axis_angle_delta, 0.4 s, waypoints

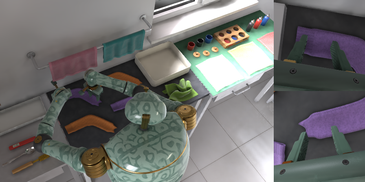R 573 51 46, -1 1 -100, 88 48 0, 47. L 682 225 43, 57 -6 -82, -9 -100 1, 47. Base. Camera -289 329 1451, 46 -32 -83, -49 -87 6

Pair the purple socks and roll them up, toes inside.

right position: 0.3 0.1 -2.2; rotation: 0.45 -0.43 -0.79 0.7
left position: 0.4 0.9 -1.5
base: 0.0 0.0 0.0
